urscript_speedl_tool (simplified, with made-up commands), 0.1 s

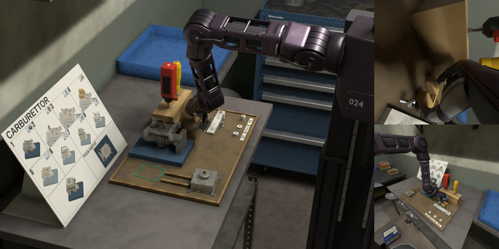R 58 1074 1779, 34 79 51, -83 0 55, 31, tips 12 9 105, 13 70 106, 5 37 62, -9 34 55, -18 33 50. Base. Camera 2002, 1 53 85, 100 -1 0

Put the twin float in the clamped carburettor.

speedl(in_tool([0.000, 0.000, 0.000, 0.00, 0.00, 0.00]), a=5)
rq_move(204)
set_thumb([0.009, 0.049, 0.000])
set_index([0.009, -0.043, 0.004])
set_middle([0.000, 0.000, -0.015])
set_ring([0.000, -0.001, -0.013])
set_little([0.000, 0.000, 0.000])
set_base([0.000, 0.000, 0.00])
